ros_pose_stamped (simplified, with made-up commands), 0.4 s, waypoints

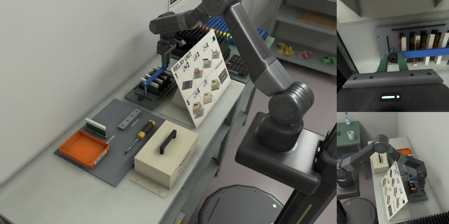R 677 -211 107, -1 0 -100, 2 100 0, 27. Base. Camera 74 901 934, 34 -66 -68, -87 -50 5
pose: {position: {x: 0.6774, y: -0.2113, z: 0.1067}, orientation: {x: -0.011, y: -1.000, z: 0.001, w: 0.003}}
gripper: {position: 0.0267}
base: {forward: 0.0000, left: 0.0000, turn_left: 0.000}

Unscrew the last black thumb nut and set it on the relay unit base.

pose: {position: {x: 0.6773, y: -0.2114, z: 0.1077}, orientation: {x: 0.291, y: -0.957, z: -0.003, w: 0.003}}
gripper: {position: 0.0000}
